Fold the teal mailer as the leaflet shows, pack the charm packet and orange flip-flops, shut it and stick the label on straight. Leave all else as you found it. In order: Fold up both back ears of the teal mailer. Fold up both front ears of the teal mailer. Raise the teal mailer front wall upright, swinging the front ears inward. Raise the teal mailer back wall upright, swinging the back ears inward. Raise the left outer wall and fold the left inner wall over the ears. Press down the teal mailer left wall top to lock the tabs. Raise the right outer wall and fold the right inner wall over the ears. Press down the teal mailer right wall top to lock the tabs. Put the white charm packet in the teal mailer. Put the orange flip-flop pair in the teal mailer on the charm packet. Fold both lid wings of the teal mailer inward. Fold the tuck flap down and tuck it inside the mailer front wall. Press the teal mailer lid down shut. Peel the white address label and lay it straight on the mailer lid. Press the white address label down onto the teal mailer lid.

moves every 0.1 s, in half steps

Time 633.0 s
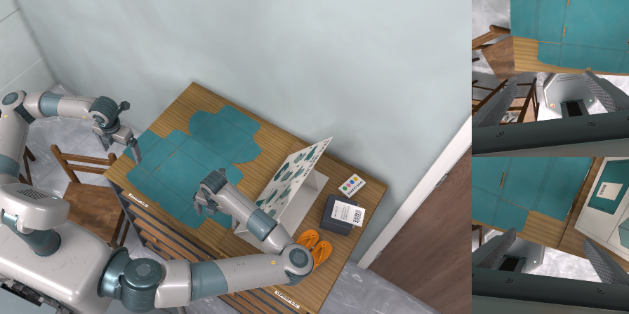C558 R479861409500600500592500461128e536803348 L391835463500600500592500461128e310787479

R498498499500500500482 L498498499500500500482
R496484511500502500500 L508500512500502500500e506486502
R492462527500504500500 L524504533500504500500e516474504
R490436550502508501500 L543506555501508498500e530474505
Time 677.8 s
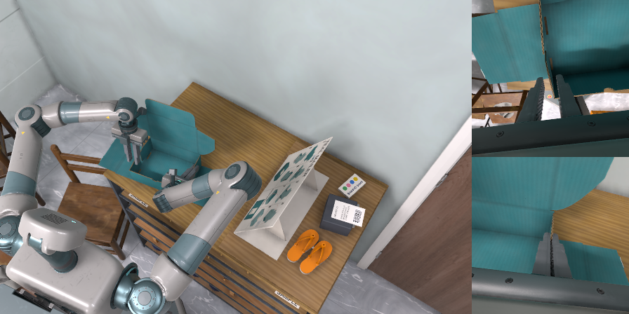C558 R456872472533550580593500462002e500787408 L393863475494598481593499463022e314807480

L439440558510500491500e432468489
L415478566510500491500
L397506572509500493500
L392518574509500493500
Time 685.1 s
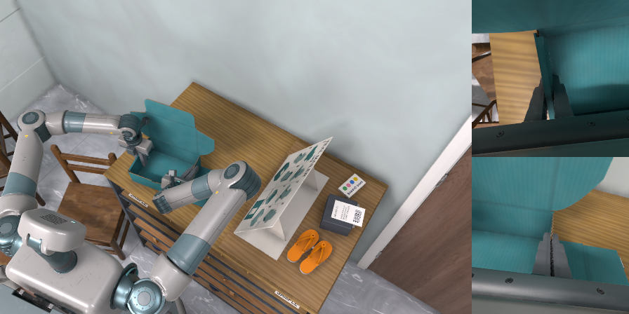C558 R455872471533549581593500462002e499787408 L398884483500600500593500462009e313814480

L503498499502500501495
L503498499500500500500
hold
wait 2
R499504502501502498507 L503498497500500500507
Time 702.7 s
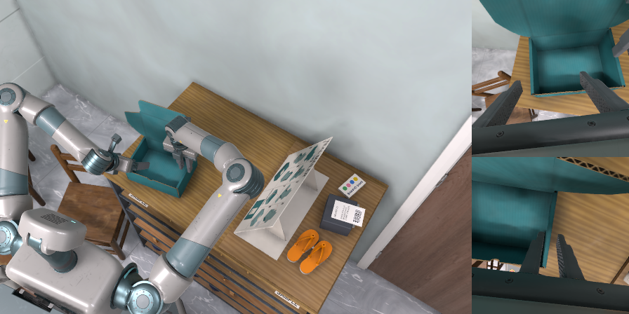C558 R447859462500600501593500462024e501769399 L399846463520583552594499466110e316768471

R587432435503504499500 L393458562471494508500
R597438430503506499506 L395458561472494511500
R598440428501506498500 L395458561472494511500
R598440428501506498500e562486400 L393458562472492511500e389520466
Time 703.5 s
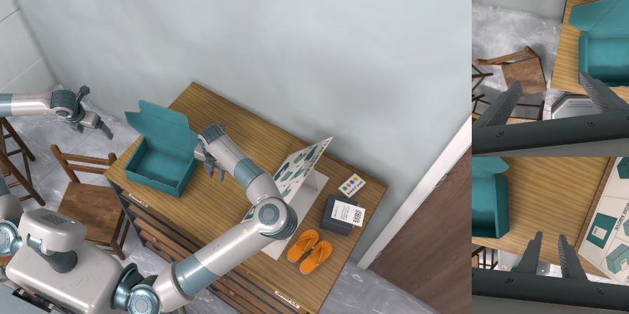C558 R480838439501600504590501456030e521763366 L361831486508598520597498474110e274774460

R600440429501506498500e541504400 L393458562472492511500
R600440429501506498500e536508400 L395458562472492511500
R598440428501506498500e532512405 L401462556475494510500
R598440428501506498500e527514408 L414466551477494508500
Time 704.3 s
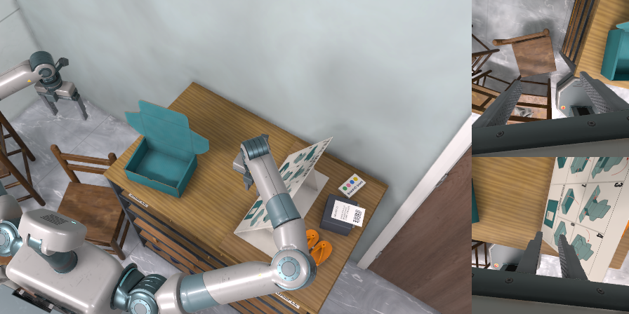C558 R511819418502600506587501450030e532767333 L339823499501600500598499479110e267777457

R598440428e511518433
R600440429501506498500
R598440428501506498500
R597440430503506499500
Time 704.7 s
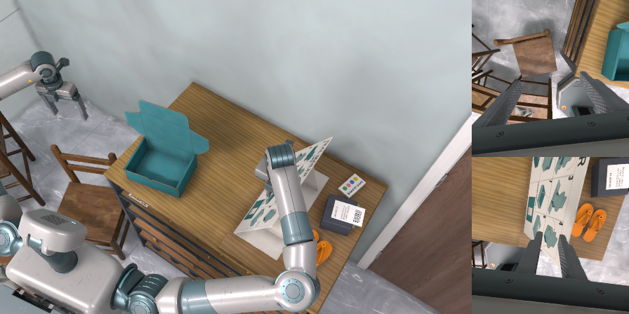C558 R529809405503600507585501447030e534771322 L339823499500600500598500479110e268776457

R593442431501506496500
R586446437501506496500e500504468
R558462456
R531478475
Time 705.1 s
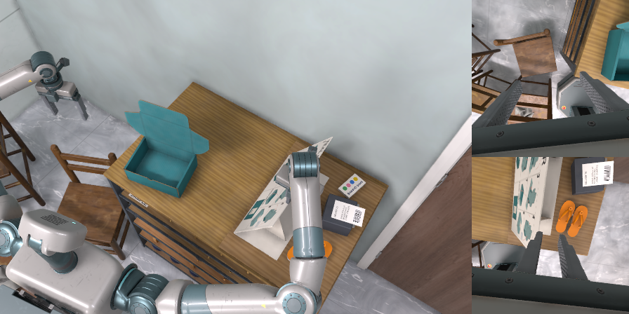C558 R542801396504600508583501445030e534773315 L339822499500600500598500479110e268776457

hold
hold
R498498499
hold
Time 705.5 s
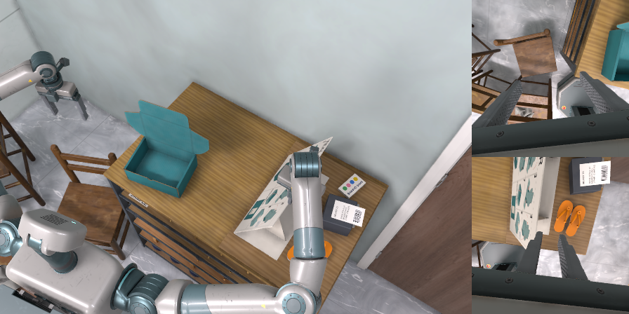C558 R543800395505600507583500444030e534773315 L339823499500600500598500479110e268776457

R504498506500500500540
R512498520500500500540
R521498534500500500540
R525498542500500500523
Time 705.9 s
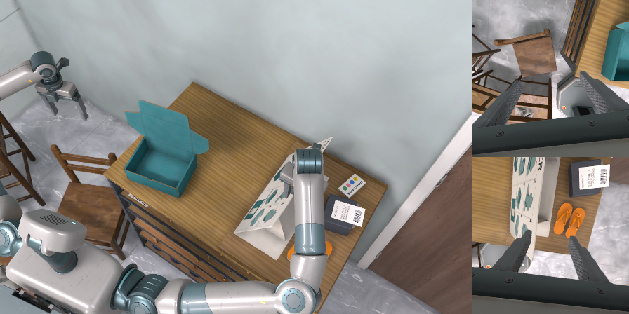C558 R545800399504600507583500444082e534771317 L339823499500600500598500479110e268776457

R522498536
hold
hold
hold
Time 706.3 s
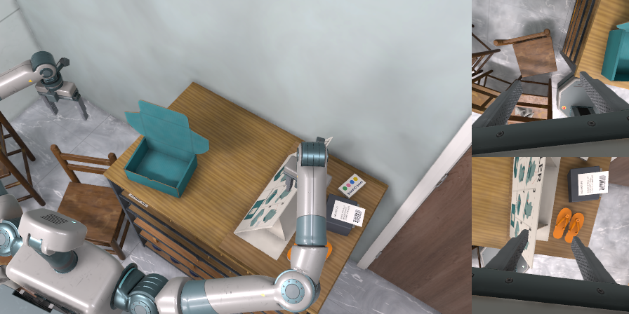C558 R548800403504600507583500444083e533770322 L339823499500600500598500479110e268776457

R499498497
hold
hold
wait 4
B500499500
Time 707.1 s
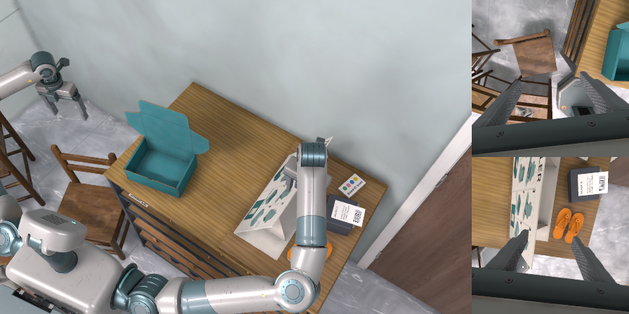C558 R548800403504600507583500444083e533770321 L339823499500600500598500479110e268776457

B498491500
B495477500
B493465500
B493464500
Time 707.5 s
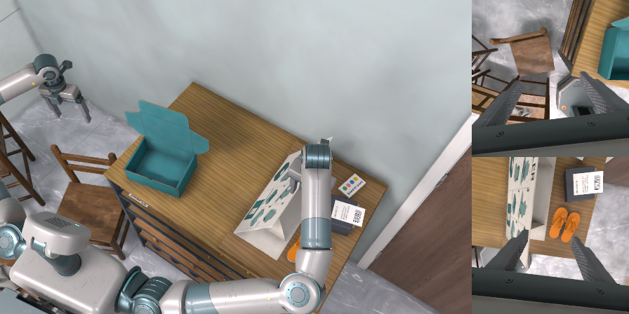C558 R553800399505600507583500445083e540770317 L344823495501600500598499479110e274776453

B495475500
hold
hold
hold
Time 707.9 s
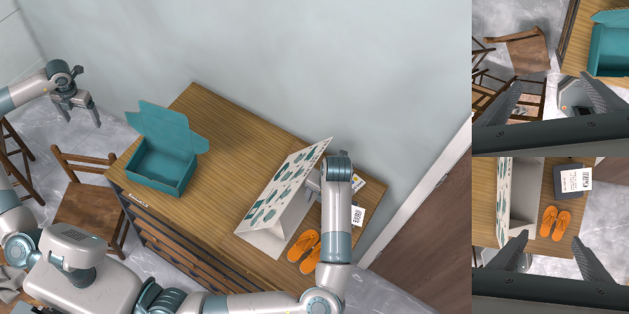C558 R561801394504600508583501444083e546770313 L352822491500600501598501479110e280776449

hold
hold
hold
hold
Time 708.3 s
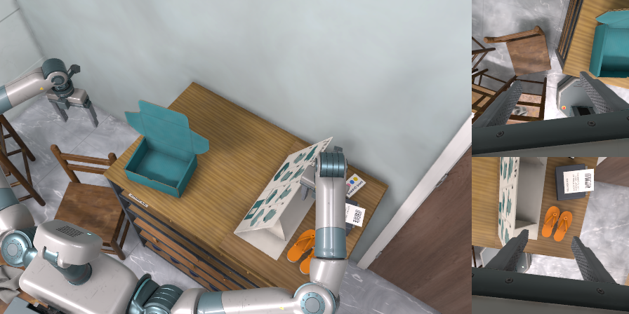C558 R560801394504600507583500444083e545770313 L351822491500600500598500479110e279776449

hold
hold
hold
hold
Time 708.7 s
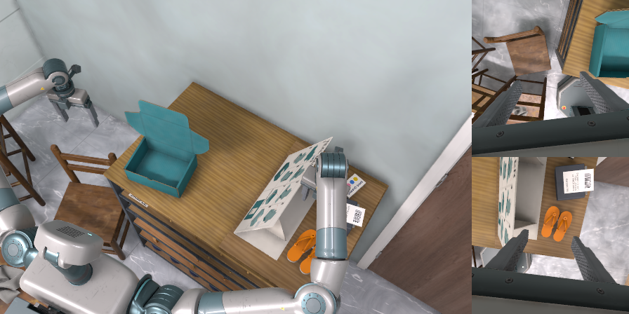C558 R559800395505600507583500444083e545770313 L351823491500600500598500479110e280776449

hold
R519524518503502497497
R537548542508506495500
R555574562512508492500
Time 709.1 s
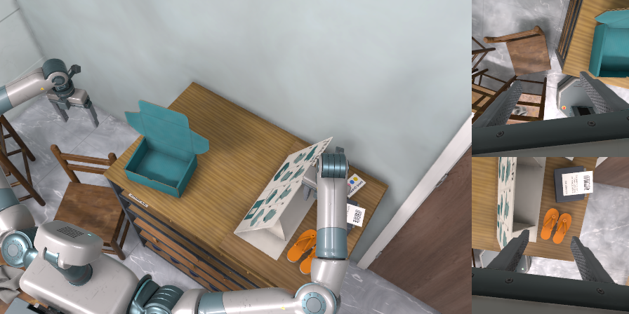C558 R562803397506599509583500444080e546771314 L351823491500600500598500479110e279776449

R565584572512510490500
R568586575512510490500
R568586575513510488500e507522537
R568586575515508489500e506522539
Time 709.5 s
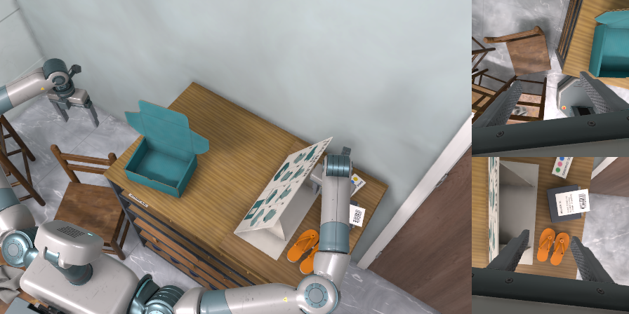C558 R573818409511598515579500439080e548776320 L351823491500600500598500479110e280776449

R568586575515508489500
R568586575515508489500
R568588575515510489500
R567588577513510488500
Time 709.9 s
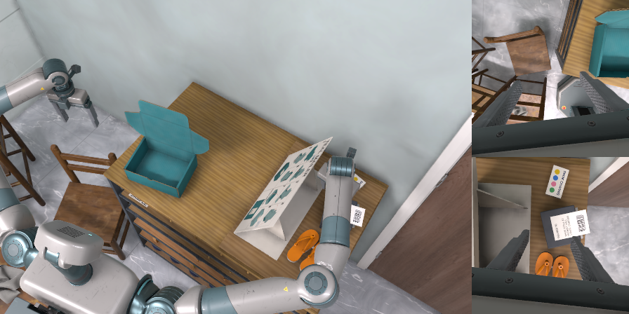C558 R582830420517596520577500436080e549780326 L351823491500600500598500479110e279776449

R568588575513510488500
R567586577514510486500
R568586575514510486500e497534569
R567586577514510486500e494536577
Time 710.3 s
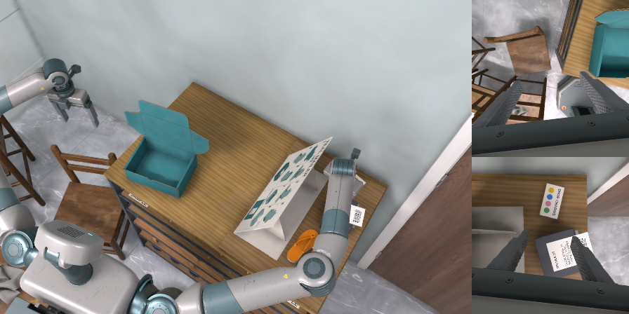C558 R595847435525593526572500431080e549786336 L351823491500600500598500479110e279776449

R568586575514510486500e491540580
R566584574513508488500
R563580571511508487500
R557572565511508489500
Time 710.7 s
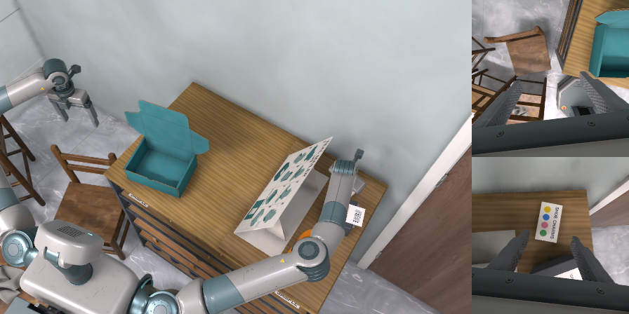C558 R606861447532590531569500427080e547793349 L351823491500600500598500479110e279776449

R548560555511508489500
R531538536
hold
hold
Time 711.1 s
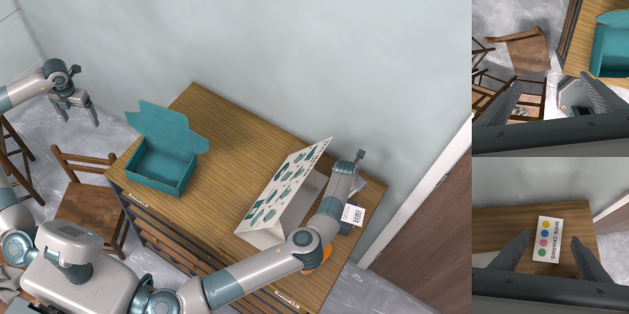C558 R613870454537587533566500425080e545799358 L351823491500600500598500479110e279776449

hold
hold
R498498499
R498508499501500498503
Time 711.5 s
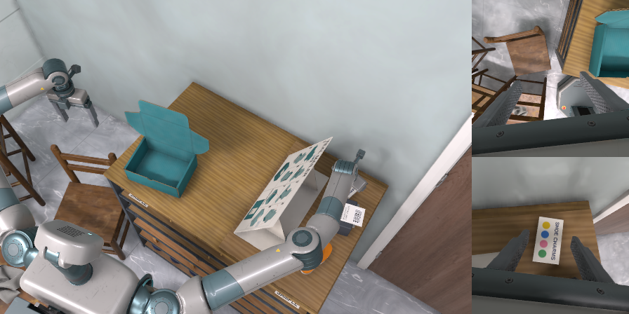C558 R613869454537587533566500425080e545799358 L351823491500600500598500479110e279776449

R496526500
R496544499
R496554499
R496550499500500500497
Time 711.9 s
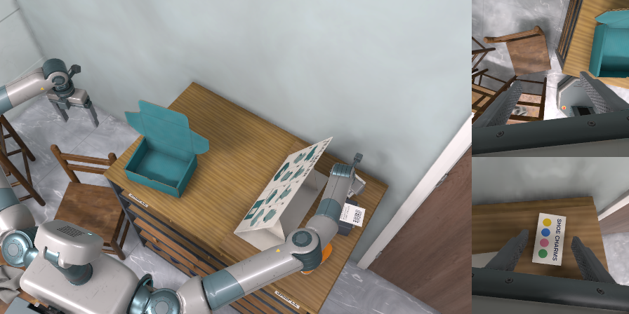C558 R613877454538586533566500425083e545802359 L351823491500600500598500479110e279776449

R498534499
R497518497500500500497
R499506497
R499500497500500500497
